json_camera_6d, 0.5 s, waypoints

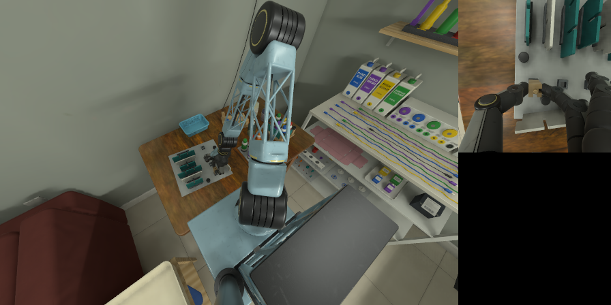R -87 104 984, -29 61 74, -44 -77 46, 16, tips 0 -21 175, 30 102 173, 0 19 177, -30 102 173. Camera 948, 0 -57 -82
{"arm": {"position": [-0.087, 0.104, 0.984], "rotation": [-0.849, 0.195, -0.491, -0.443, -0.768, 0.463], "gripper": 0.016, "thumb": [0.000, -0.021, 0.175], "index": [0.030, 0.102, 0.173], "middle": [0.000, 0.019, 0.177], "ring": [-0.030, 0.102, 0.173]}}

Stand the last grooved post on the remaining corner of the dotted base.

{"arm": {"position": [-0.085, 0.041, 0.958], "rotation": [-0.921, 0.048, -0.387, -0.253, -0.827, 0.501], "gripper": 0.001, "thumb": [0.000, 0.009, 0.160], "index": [0.030, 0.095, 0.176], "middle": [0.000, -0.025, 0.150], "ring": [-0.030, 0.095, 0.176]}}
